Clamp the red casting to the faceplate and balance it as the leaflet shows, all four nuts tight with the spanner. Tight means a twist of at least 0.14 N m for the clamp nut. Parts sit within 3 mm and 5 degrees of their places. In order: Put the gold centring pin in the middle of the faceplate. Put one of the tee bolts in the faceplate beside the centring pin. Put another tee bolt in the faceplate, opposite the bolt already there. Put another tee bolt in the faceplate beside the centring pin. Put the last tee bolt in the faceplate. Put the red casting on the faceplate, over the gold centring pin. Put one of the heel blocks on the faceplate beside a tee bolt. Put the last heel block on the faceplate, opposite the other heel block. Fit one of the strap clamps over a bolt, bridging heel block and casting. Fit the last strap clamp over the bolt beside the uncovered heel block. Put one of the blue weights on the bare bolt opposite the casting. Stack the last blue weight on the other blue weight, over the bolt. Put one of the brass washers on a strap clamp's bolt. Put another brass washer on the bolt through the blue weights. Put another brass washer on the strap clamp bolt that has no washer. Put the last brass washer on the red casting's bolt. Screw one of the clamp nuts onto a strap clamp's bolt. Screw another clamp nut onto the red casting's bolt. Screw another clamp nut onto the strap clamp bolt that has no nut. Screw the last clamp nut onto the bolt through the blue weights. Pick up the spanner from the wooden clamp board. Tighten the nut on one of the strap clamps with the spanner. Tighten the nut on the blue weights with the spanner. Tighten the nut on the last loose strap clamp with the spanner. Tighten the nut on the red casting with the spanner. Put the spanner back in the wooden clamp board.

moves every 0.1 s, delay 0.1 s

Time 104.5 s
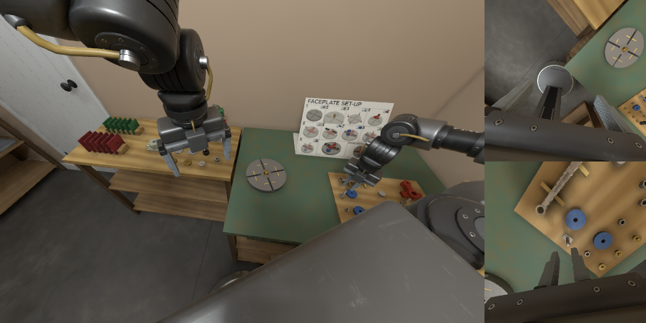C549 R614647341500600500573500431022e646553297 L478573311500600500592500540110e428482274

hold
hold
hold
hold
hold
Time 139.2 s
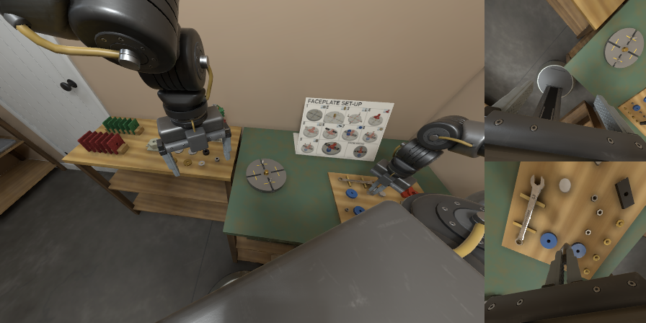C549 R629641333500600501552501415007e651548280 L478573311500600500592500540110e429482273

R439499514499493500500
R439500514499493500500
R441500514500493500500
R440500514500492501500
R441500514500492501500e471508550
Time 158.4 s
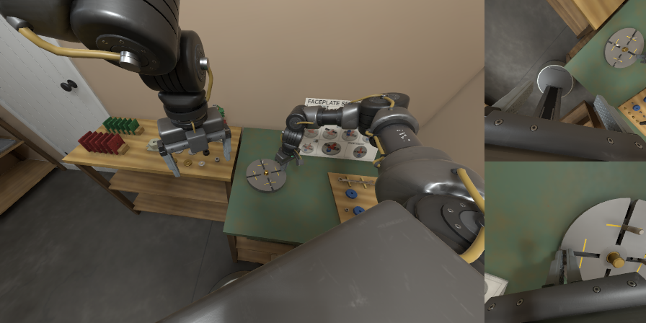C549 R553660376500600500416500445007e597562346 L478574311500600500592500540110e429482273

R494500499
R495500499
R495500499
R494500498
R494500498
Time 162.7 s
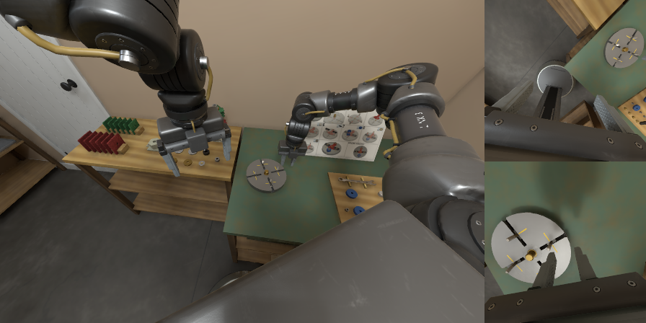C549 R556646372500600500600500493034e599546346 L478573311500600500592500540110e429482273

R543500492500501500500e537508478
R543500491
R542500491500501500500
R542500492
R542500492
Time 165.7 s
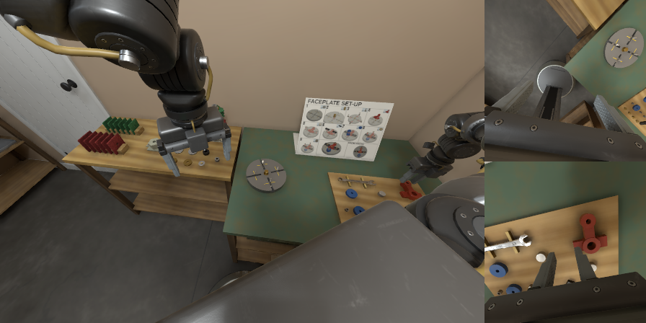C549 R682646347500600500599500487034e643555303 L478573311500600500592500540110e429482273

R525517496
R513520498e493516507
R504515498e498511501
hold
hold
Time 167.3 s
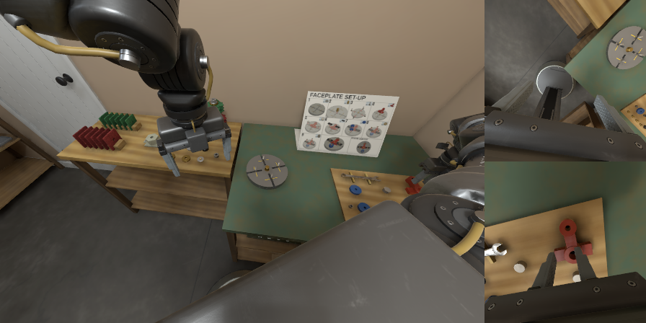C549 R691644345500600500599500486034e638558311 L478573311500600500592500540110e429482273

L499507500e500508500
hold
hold
L500500499
R500501499
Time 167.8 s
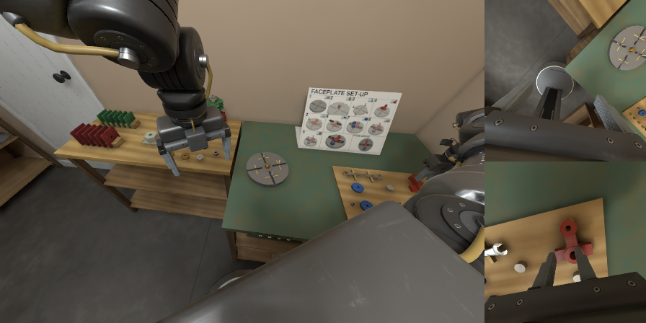C549 R691641346500600500599500486034e638558313 L478573311500600500592500540110e429482273

hold
R501501500
R507503504501500500500
R513506508
R511514508500499501500
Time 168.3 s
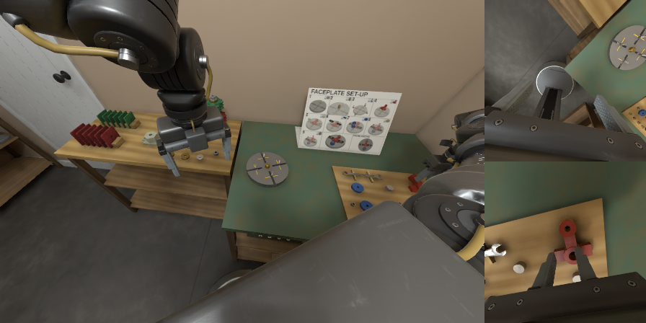C549 R692641346500600500599500486034e637559314 L478573311500600500592500540110e428482273

R506522505
R502522501
R500517500
R500509500
hold
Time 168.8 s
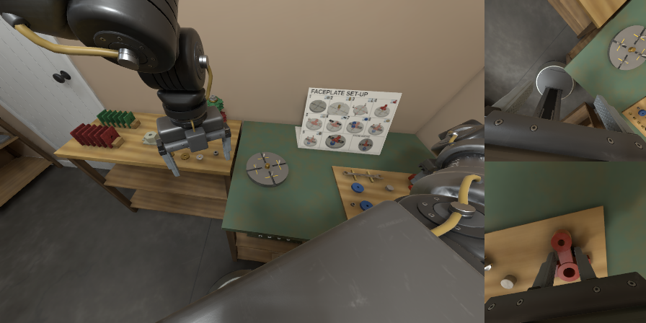C549 R695650348499600500599501487034e635567314 L478573311500600500592500540110e428482273

hold
hold
R500500500500500500466
hold
hold
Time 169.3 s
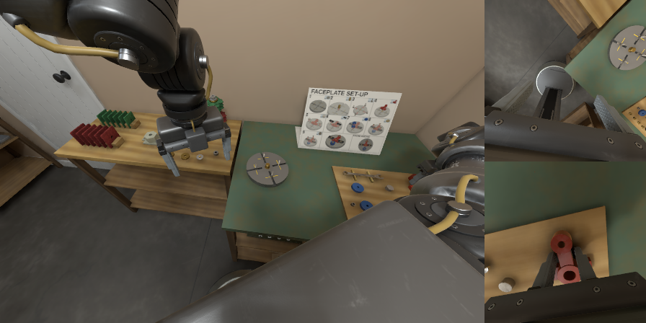C549 R695651348499600500599501487030e635567314 L478573311500600500592500540110e428482273

hold
hold
L500500500
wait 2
R500497499 L500498500
R500491499e499493500 L500492500e500492500
R500482499e499485501 L500483500e500483500
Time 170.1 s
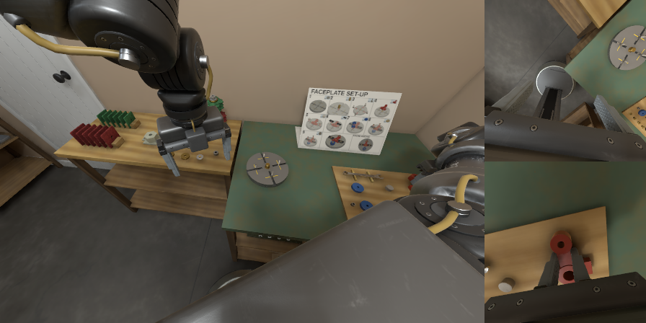C549 R695651348499600500599501487022e635567314 L478573311500600500592500540110e429482273

R500473499e499478501 L499476499e500476500
R499469499e499475501 L498475498e500475499
R499472499e500476501 L498477498e500477500
R499480499e500481500 L498484499e499482502
Re500491499 L499493500
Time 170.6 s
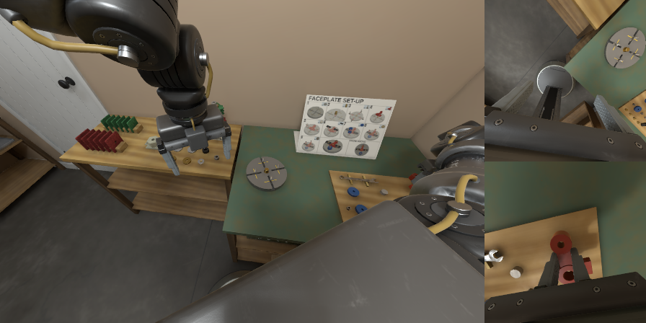C549 R695650348499600500599501487022e635567314 L478572311500600500592500540110e429482273

hold
hold
hold
hold
R496487501500500499500
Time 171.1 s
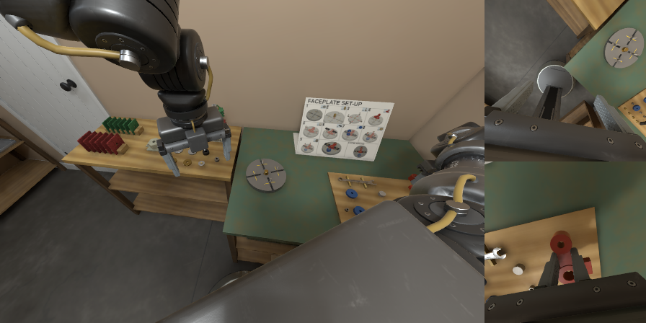C549 R695651348499600500599501487022e635567314 L478573311500600500592500540110e428482273

R490479502
R476481503500499499500
R462488504500498500500
R450491506499496501500
R445492508500495501500
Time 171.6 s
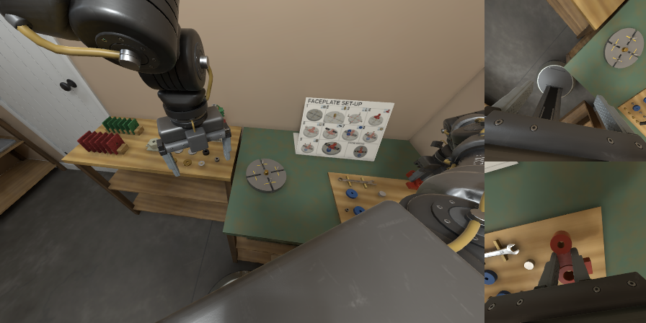C549 R687646349501600500599499488022e638558311 L478573311500600500592500540110e428482273

R440495511500496500500
R439497512500496500500
R438497513500496501500
R438497511500496501500
R439497510500496501500
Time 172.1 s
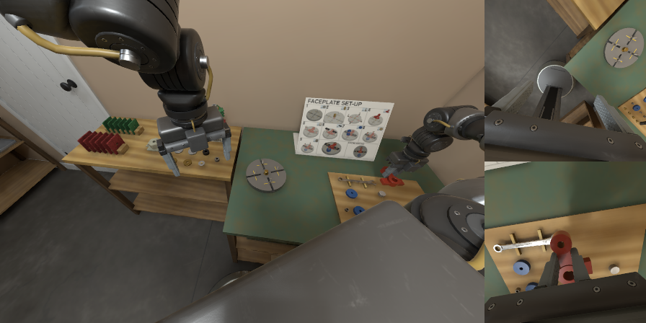C549 R659645354501600500600499495022e645553299 L478573311500600500592500540110e428482273

R439497510500496500500
R439498511500496500500
R439498511500496500500
R440498510500497501500
R439497510500497501500
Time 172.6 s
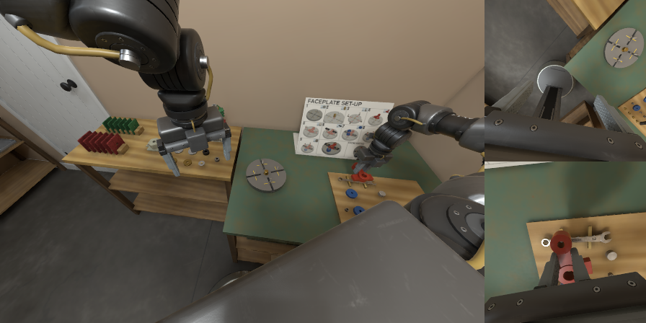C549 R630645360501600501600499501022e642553305 L478573311500600500592500540110e428482273

R441497510499496500500
R441498510499496500500e478499533
R440498510500496500500e475498534
R441497511500496500500e472499534
R441497510500496500500e469499535
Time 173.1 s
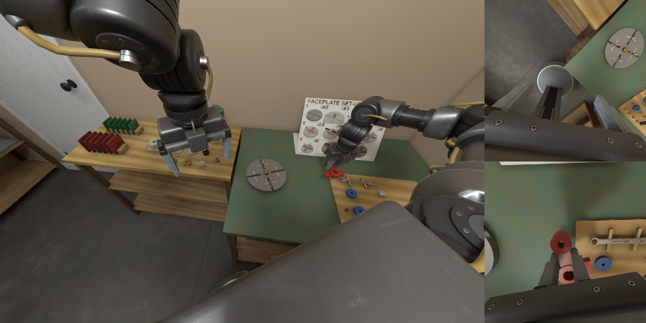C549 R600645365501600500600499508022e632554320 L478574311500600500592500540110e428482273

R440498510500496501500
R441498510500497500500
R441497510500497500500
R440497510500496500500e456497532
R440498510500496501500e454494530
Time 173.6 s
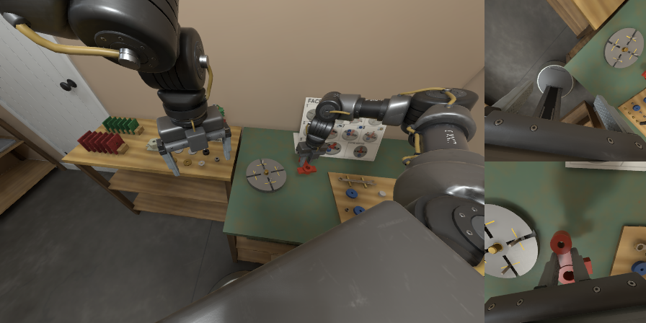C549 R571644371501600501599499514022e615554336 L478573311500600500592500540110e429482273

R440497510500496500500e450494528
R441497510500496500500e449497525
R443498510500496500500
R446500509500497500500
R458504507500497500500e458498513
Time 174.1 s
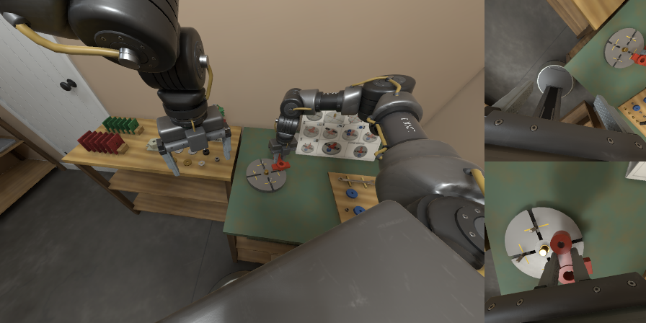C549 R541644376500600500598500520022e591552350 L478573311500600500592500540110e429482273

R473510504e470497508
R488511502
hold
hold
R501498499
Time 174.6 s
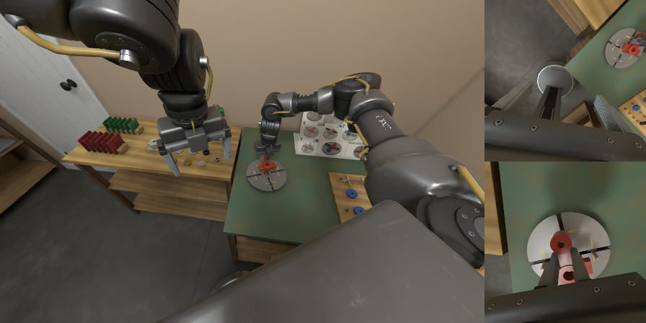C549 R529649378500600500597500523022e578553353 L478573311500600500592500540110e429482273

hold
hold
hold
R500497499
hold
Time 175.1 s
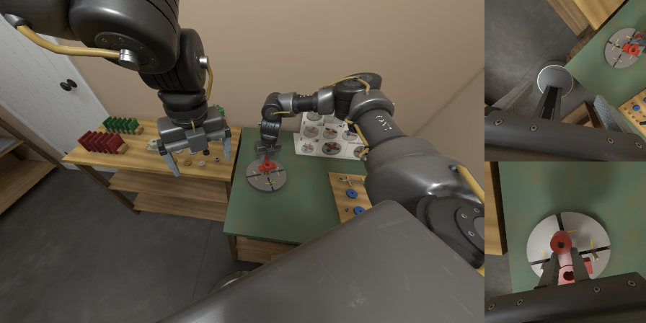C549 R529649378500600500597500523022e578553353 L478573311500600500592500540110e429482273

R500497499
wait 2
R500498499
R500500499
R500502499
R500502499500499500500
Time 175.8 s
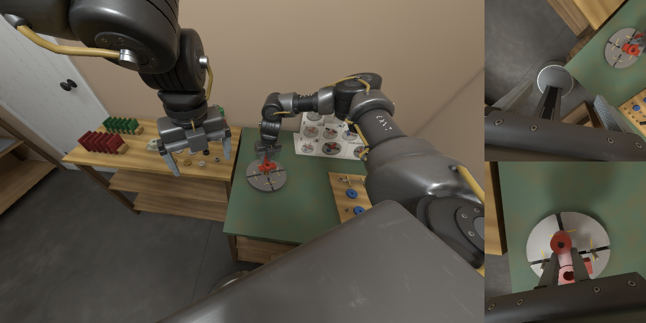C549 R529649378500600500597500523022e578553353 L478573311500600500592500540110e429482273

R500502500
R500503500
R500504499
R500504499
R500503499
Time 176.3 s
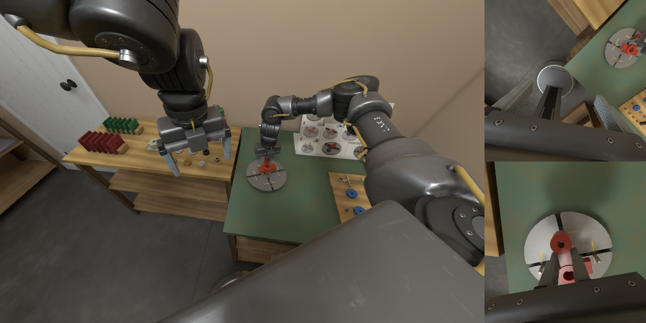C549 R529652378500600501597500524022e578555353 L478573311500600500592500540110e429482273

R500503499
R500503499
R499504500
R499504500
R500504499
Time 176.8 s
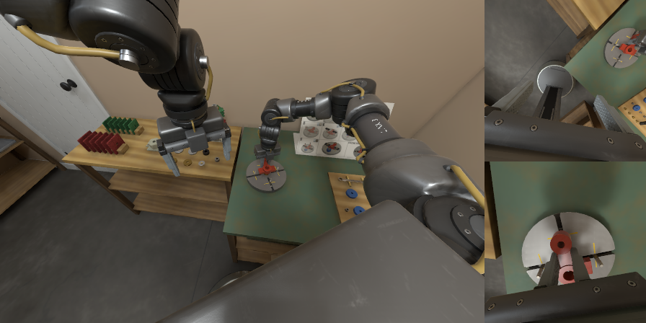C549 R529655378500600501597500524022e577557353 L478573311500600500592500540110e429482273

R500503499
R500503499
R500503500
R500504500
R500504499
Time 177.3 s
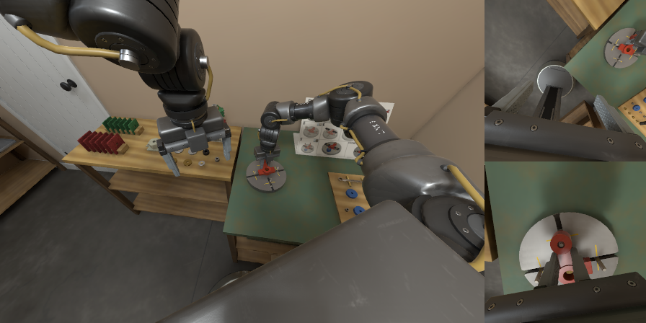C549 R529658378500600501597500524022e576559353 L478573311500600500592500540110e429482273

R500503499
R500501499
R500500500
R500501500500500500512
hold
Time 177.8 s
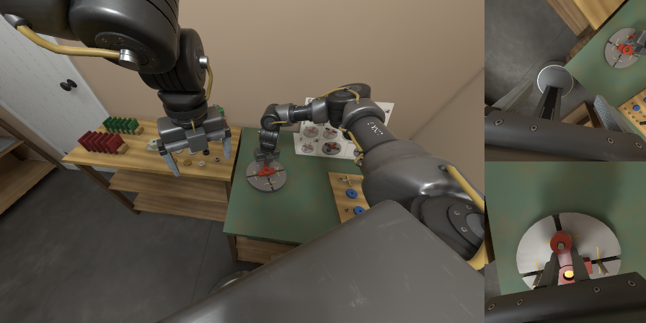C549 R529660378500600501597500524022e576560353 L478573311500600500592500540110e429482273

hold
R500500499
hold
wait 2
R500493500
R500485500
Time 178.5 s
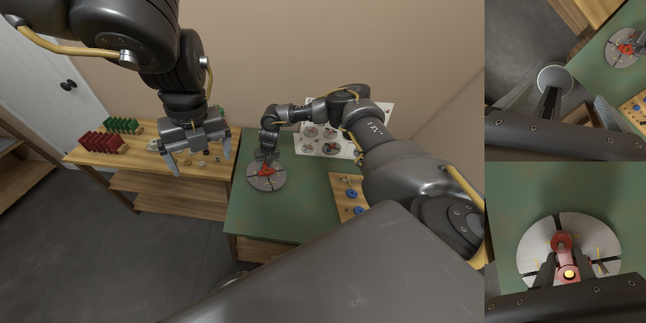C549 R529660378500600501597500524034e576560353 L478573311500600500592500540110e429482273

R500477500
R501475499
R508473497499502500500
R518474494499505500500
R536483490500509500500
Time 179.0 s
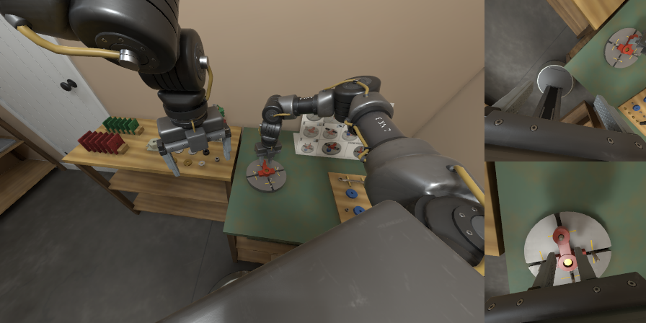C549 R530651378500600501597500524034e579554353 L478573311500600500592500540110e429482273

R551493486500512500503
R560499484499514500500
R561500484499515500500e553497476
R559500483500515500500
R558500483500515500500
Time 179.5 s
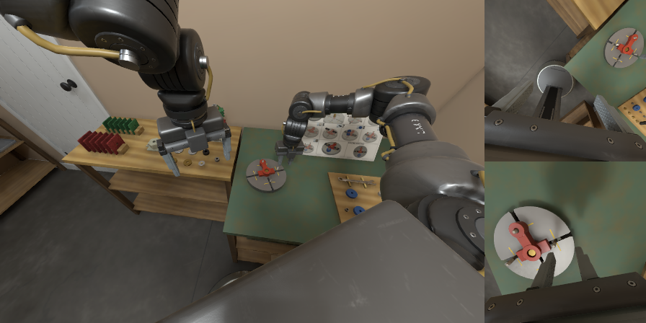C549 R554646372500600500600500503037e602552345 L478573311500600500592500540110e428482273

R559500483500514500500
R560500483500514499500
R560500483500514499500
R558500484499514500500
R559500484499515500500
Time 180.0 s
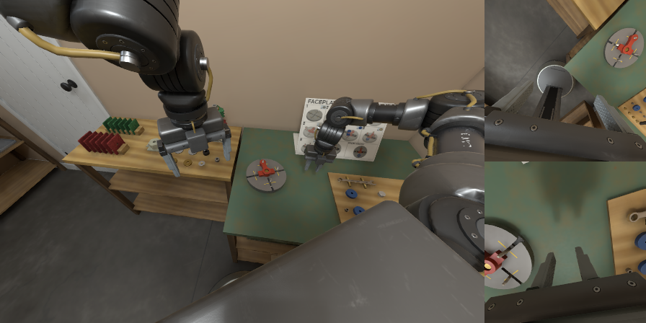C549 R583646363500600500598500478037e626552328 L478574311500600500592500540110e428483274

R558500484500515500500
R559500483500514500500
R560499483500514500500
R559499483500514499500
R560500484500515499500e517503463
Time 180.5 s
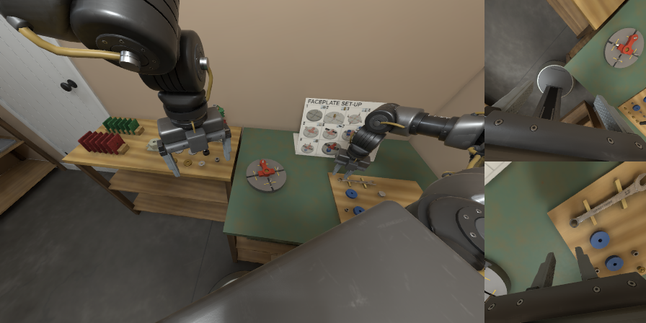C549 R613646355499600500589500455037e641553307 L478574311500600500592500540110e428483274

R559500484500515499500e514504466
R558500484500514500500e512505470
R559500483500514500500e510503474
R558502484500514499500e507502480
R553512485500512499500e504502489
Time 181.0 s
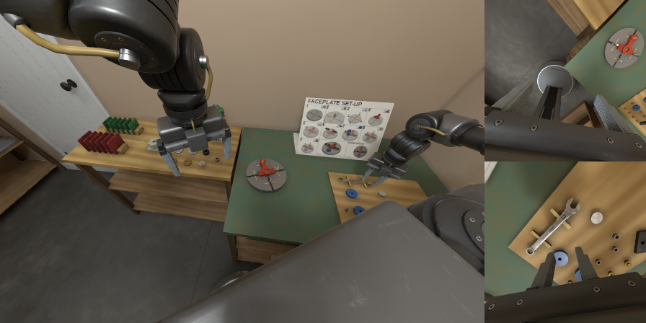C549 R639645348499600500577500436037e648554291 L478573311500600500592500540110e429482273

R544523488500509499500
R528528493500506500500
R513527497
R504517500
R500506500501500499500
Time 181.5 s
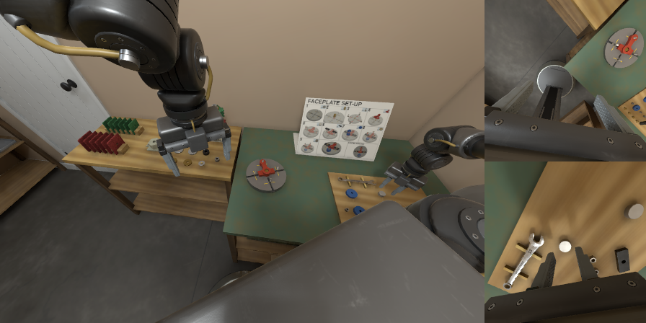C549 R661656342499600499565500424037e648555291 L478573311500600500592500540110e428482273

hold
hold
hold
R500508500
R499515500
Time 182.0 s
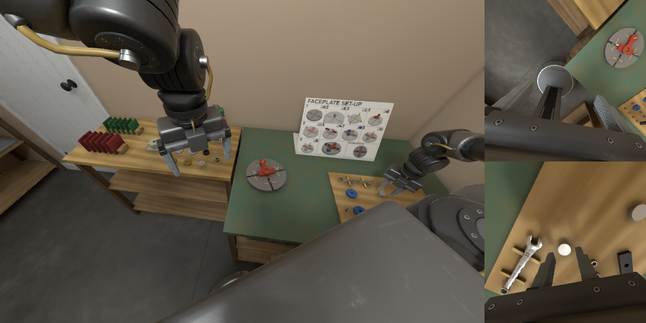C549 R661657342500600500565500424037e648555291 L478573311500600500592500540110e429482274

R499517500
R499513500
R500508499
hold
hold
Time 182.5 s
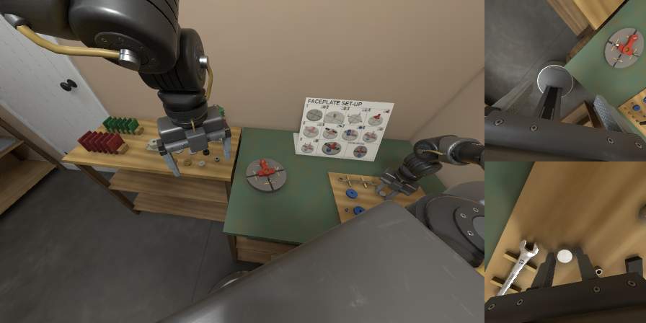C549 R661664342500600500565500424037e647556295 L478573311500600500592500540110e429482273

hold
R499499500500500500463
hold
hold
R500500500
hold
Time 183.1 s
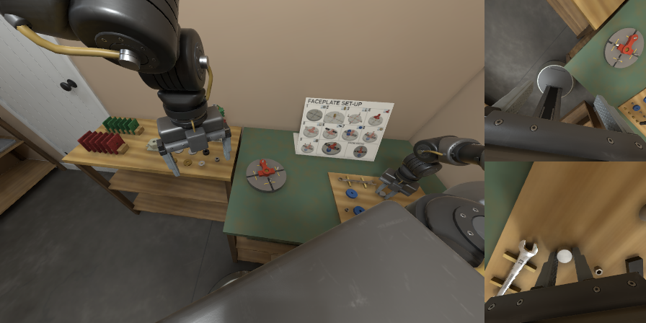C549 R661664342500600500565500424028e647556295 L478573311500600500592500540110e429482273

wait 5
R500501501
hold
hold
hold
R500493501
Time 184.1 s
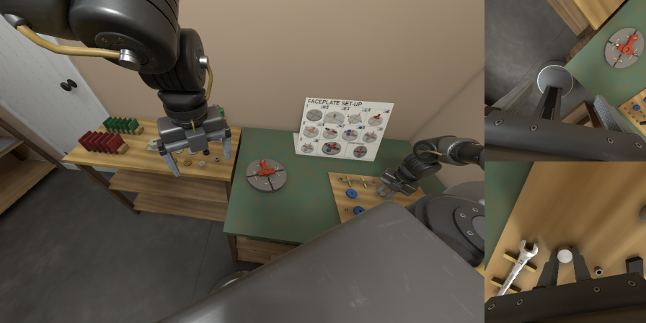C549 R661664342500600500565500424024e647556295 L478573311500600500592500540110e429482274

R500485501e503495494
R499477501e505493491
R496472500
R488469502500501500500
R479470506
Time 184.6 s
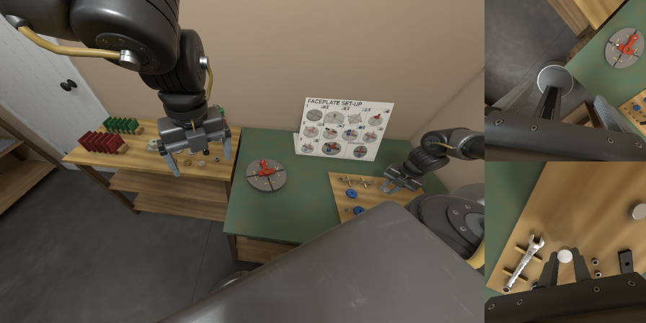C549 R660655342500600500565500424024e648554292 L478573311500600500592500540110e429482273

R466478511499501500500
R455486514
R446494516499501500500
R444498517
R443500517500501501500
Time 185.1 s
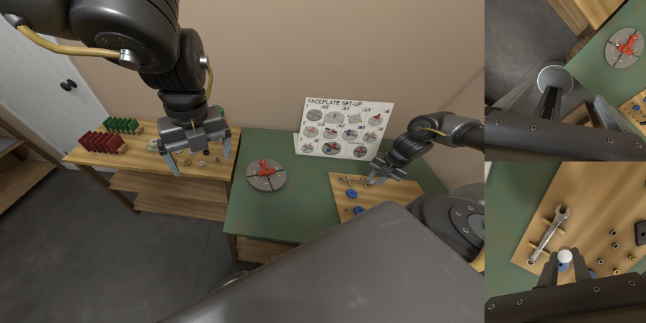C549 R640647348501600500563499423024e648553293 L478573311500600500592500540110e429482273

R443500516500501501500
R443500516500502500500
R442499517
R442499518500501500500
R443499517500501501500e476499538
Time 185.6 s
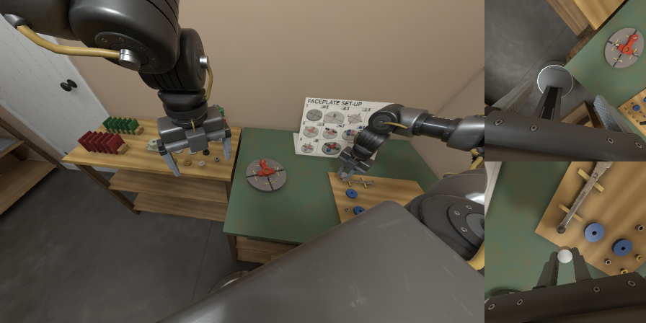C549 R612647357501600500562499421024e641554308 L478573311500600500592500540110e429482273

R443500517500501501500e472497540
R444499517500501500500
R443499517500501500500
R443499517500502500500
R443500517
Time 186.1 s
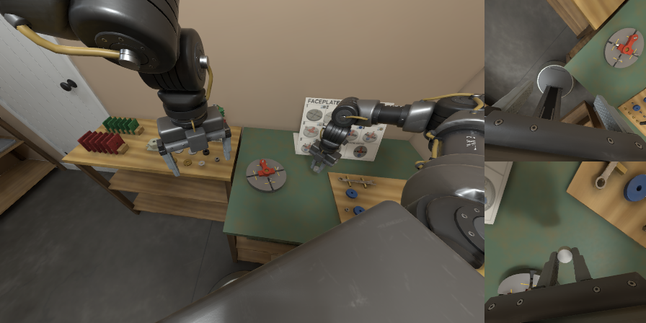C549 R586647365500600499560499420024e626553327 L478573311500600500592500540110e429482273

R444500517
R443500516500501501500
R445502516e454500529
R457514512501501500500
R472525508
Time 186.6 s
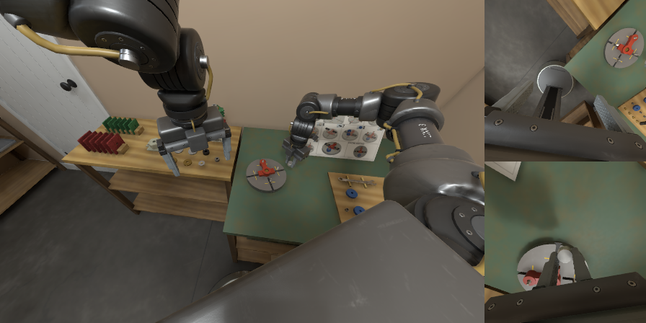C549 R556647374500600499558499419024e605554343 L478573311500600500592500540110e429482273

R487529503
R496524502
R501514501
hold
R500500499
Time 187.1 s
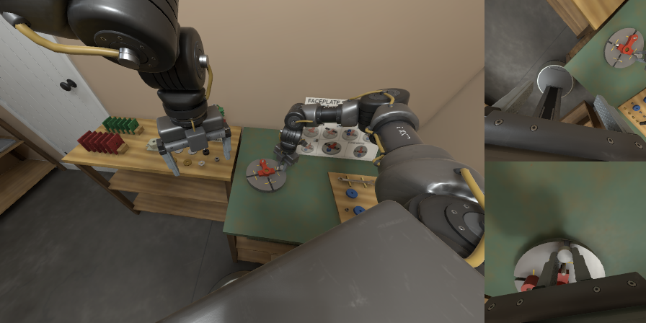C549 R551658375500600500558500419024e596560347 L478573311500600500592500540110e428482273

R499499499
hold
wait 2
R499501500
R499503499
R499504499
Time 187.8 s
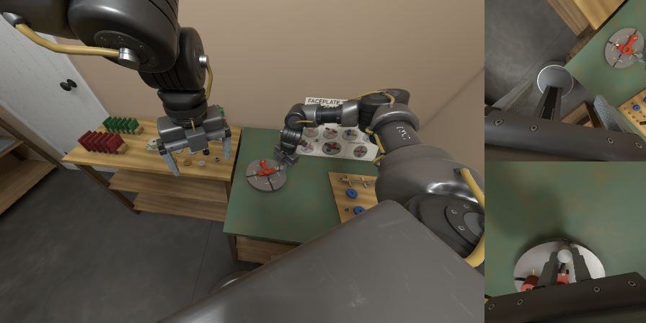C549 R551658375500600500558500419024e596560347 L478573311500600500592500540110e429482273

R500504499
R500503500
R500502500500500500513
hold
hold
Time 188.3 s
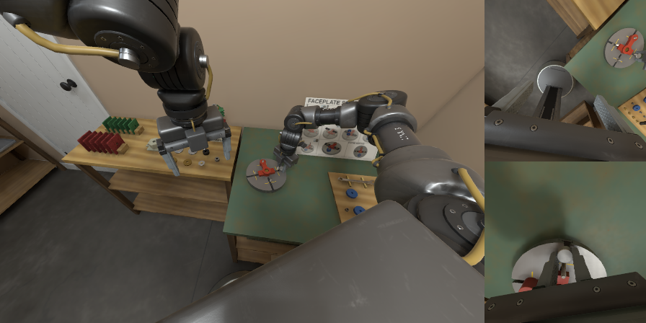C549 R551660375500600500558500419028e596561347 L478573311500600500592500540110e429482273

R500500499
hold
hold
R500500500
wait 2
R500492500
R500484500
R500477500
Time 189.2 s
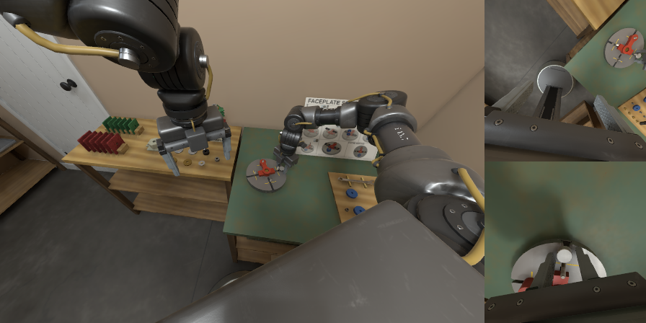C549 R551660375500600500558500419037e596561347 L478573311500600500592500540110e429482273

R501474499
R506472497
R515474494
R531483488
R545493483
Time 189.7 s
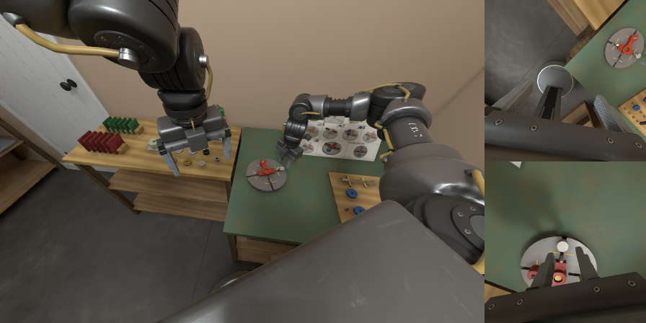C549 R554647374500600500558500419037e601555345 L478573311500600500592500540110e429482273

R554499480
R555500479e543497470
R554500479e541496468
R553500479499499500500
R553500479
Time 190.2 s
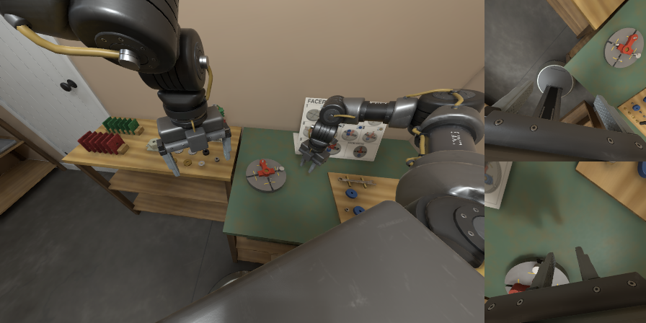C549 R578646365500600500558500419037e622553331 L478573311500600500592500540110e428482273

R554499480
R554500480
R554500479
R553500479
R553500480
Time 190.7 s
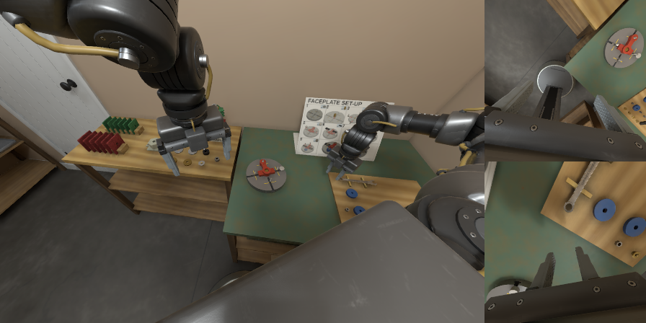C549 R605645355499600499559500419037e639553311 L478573311500600500592500540110e428482273

R553500480500499499500
R554500479
R554500479
R554500480
R554499480e509502470
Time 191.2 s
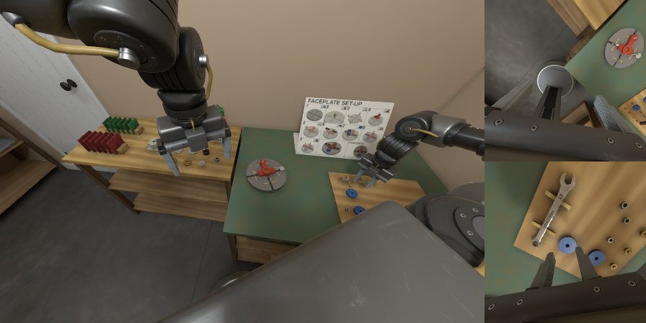C549 R629646346500600499560499420037e648553292 L478573311500600500592500540110e429482273

R554500479e507498473
R553500479e505494478
R554500479500499500500
R554499480
R554499480
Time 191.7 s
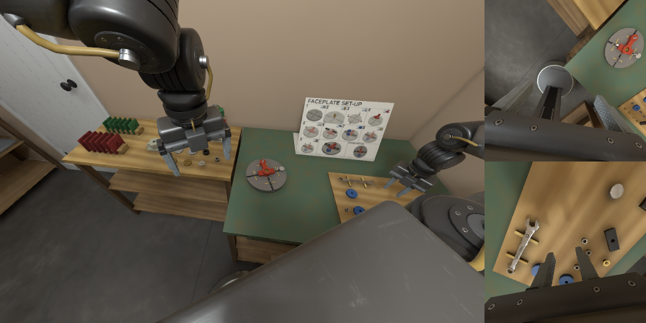C549 R658646334500600499560499420037e652551280 L478573311500600500592500540110e429482273

R553500480
R552504480
R546514483
R537524486
R523528492
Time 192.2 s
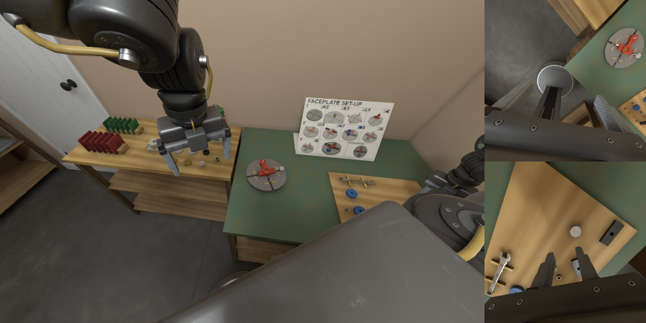C549 R684648325499600499560500420037e651551281 L478573311500600500592500540110e429482273

R511525497
R502515499
R500506499
hold
hold
